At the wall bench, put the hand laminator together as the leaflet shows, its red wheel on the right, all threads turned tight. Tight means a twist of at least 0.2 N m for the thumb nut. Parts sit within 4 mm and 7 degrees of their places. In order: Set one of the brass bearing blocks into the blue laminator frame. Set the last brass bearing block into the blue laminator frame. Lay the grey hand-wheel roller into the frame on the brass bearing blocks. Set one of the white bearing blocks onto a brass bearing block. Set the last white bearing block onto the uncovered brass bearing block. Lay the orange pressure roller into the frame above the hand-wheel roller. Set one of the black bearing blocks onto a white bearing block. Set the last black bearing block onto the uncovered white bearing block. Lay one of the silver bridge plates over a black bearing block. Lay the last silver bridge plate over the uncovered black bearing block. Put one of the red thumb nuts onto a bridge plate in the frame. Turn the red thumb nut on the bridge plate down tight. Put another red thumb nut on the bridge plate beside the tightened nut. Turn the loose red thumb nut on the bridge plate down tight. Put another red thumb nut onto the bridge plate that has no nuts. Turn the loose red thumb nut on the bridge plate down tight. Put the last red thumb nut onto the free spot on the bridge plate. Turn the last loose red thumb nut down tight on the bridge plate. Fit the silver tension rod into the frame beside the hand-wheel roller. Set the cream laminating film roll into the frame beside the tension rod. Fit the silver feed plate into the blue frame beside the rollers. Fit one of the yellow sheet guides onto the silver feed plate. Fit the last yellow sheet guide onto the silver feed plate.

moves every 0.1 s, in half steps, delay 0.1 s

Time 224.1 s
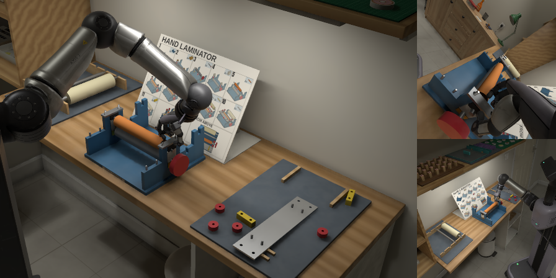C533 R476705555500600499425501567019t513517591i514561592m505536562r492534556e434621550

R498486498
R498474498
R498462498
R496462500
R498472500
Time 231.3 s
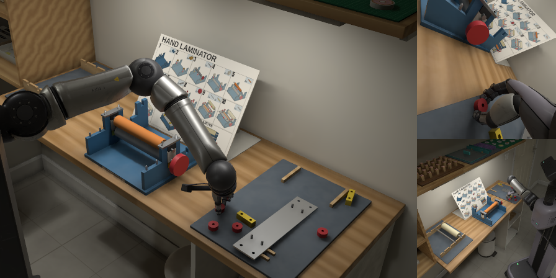C533 R511728514500600500519500598021t513522604i520555605m505555605r492534555e463640526

Rt502520493i498489496r500500498
Rt502519494i499490497r500500498
Rt501517495i499491498m499490496r500500498
Rt501515496i499492498m499491497r500500498
Rt501513496i499493498m499492497r500500498
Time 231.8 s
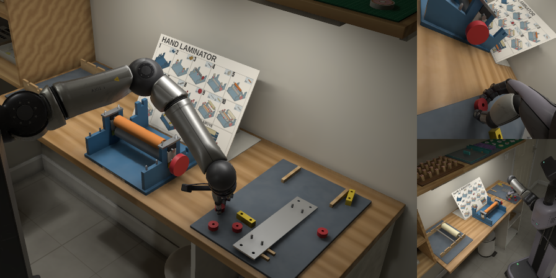C533 R511728514500600500519500598019t513523604i520555605m506555605r492534552e463640526

R498494500t501510498i499495499m500494498r500500498
R498476500t501509498i499496499m500495498r500500498
R496452502r500501498
R490418507500496500500t500509498e479456520
R481390518500488500500m500496499
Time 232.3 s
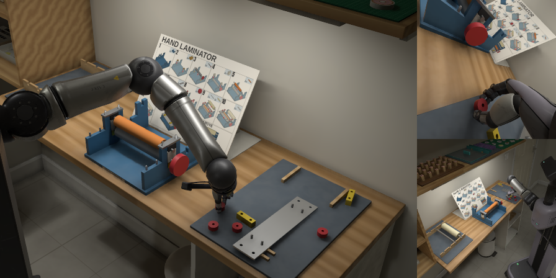C533 R512726514500600501519499598020t513522604i520555605m505554605r492534549e463639527

R461386541500472500500r500501499
R439398567500454500500
R417422591500438500500t501510498m500494498
R404440604500426500500t501511498r500501499
R398452610498422502500t501512497i499495499e426446550
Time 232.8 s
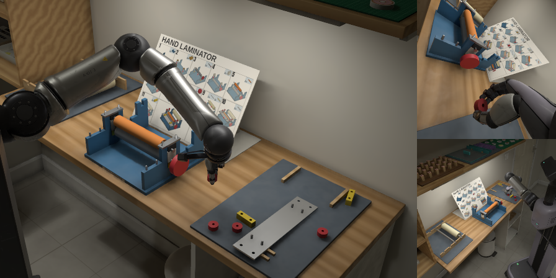C533 R504706522500600501499499600021t513522604i520555605m505555605r492535547e454627535

R394456613498420502500
R394458613500418502500t501510497
R394458613500418500500t501509498i500496499
R394460613500418500500t501508498m500495498
R396460612500420500500t501509498
